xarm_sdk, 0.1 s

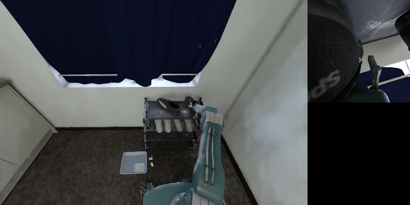R 760 -305 711, 81 9 -58, 5 97 23, 44. Base. Head -6 43. Camera 25 144 1488, 73 -7 -68, -10 -100 0
arm.set_servo_cartesian([760.3, -304.8, 710.9, 158.3, 51.3, 159.6])
arm.set_gripper_position(532)
base.move(0.0, 0.0, 0.0)
head.move(-5.7, 42.9)

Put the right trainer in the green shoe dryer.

arm.set_servo_cartesian([760.3, -304.4, 710.9, 158.2, 51.3, 159.5])
arm.set_gripper_position(46)
base.move(0.0, -0.2, 0.0)
